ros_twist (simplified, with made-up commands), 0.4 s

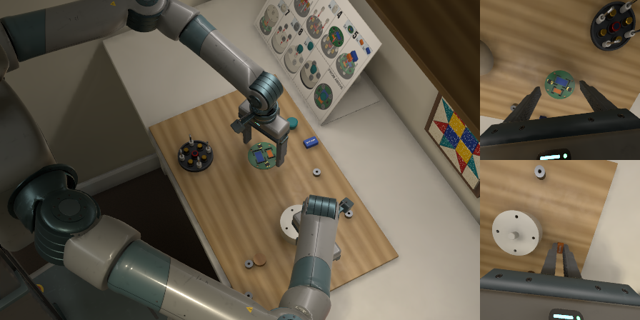R 516 -438 28, -1 0 -100, -12 -99 0, 15. L 618 -122 41, 0 0 -100, -21 98 0, 101. Base. Camera 34 -846 1534, 30 42 -86, 80 -61 -2

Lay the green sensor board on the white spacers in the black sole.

right_twist: {linear: {x: 0.000, y: 0.000, z: 0.000}, angular: {x: 0.00, y: 0.00, z: 0.00}}
right_gripper: {position: 0.008}
left_twist: {linear: {x: 0.000, y: -0.001, z: -0.025}, angular: {x: -0.02, y: 0.01, z: 0.00}}
left_gripper: {position: 0.101}
cmd_vel: {linear: {x: 0.000, y: 0.000}, angular: {z: 0.000}}
